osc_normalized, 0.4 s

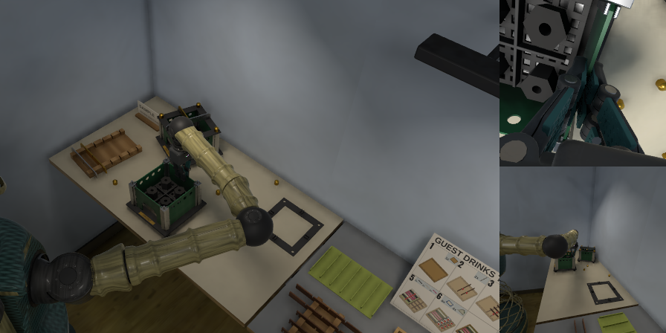R 638 -473 905, -2 1 -100, 75 -66 -2, 3. Base. Camera -675 -595 2332, 69 -7 -72, -2 -100 8

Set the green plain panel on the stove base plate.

[0.003, 0.003, -0.016, 0.000, -0.004, -0.002, 0.77, 0.000, 0.000, 0.000]
